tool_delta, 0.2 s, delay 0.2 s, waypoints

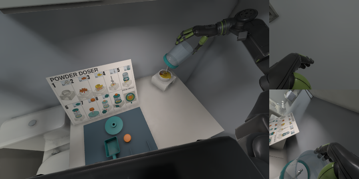R 275 281 494, -42 90 12, -89 -44 15, 96, tips 15 -11 123, 22 103 125, 4 98 126, -12 97 122, -28 97 106. L -591 72 130, 40 -17 90, 88 33 -33, 96, tips 15 12 123, 21 -106 124, 4 -106 125, -13 -107 122, -28 -104 102. Base. Head -10 53. Camera 1422, 0 80 60, 100 0 0

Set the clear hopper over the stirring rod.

R497511550531506477486t500523503i499481504m500486500r500500500l500500500 L501501500499500500500 B500500500 E502499
